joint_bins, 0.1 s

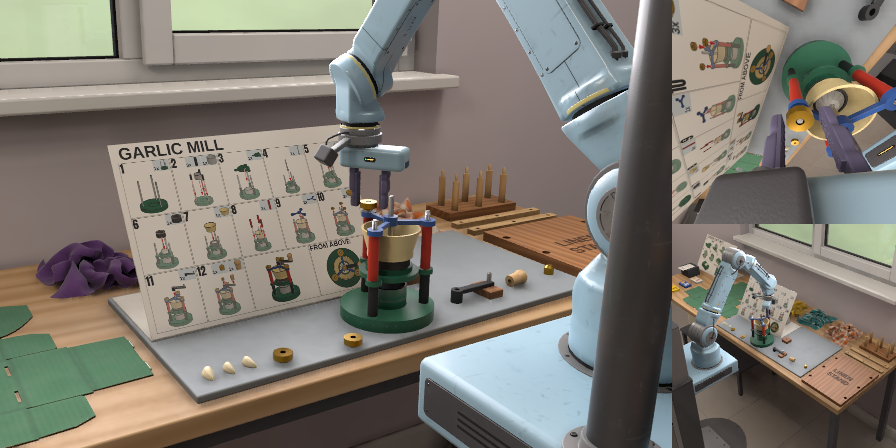R joints -8 33 -2 106 -11 47 47, 552 53 948, 0 -1 -100, -81 -59 0, 36. Torso joints 532. Base. Camera -412 693 1252, 81 -50 -29, -52 -85 1

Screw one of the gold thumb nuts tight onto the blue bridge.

136 127 139 130 120 127 94 126 128 128 128 128
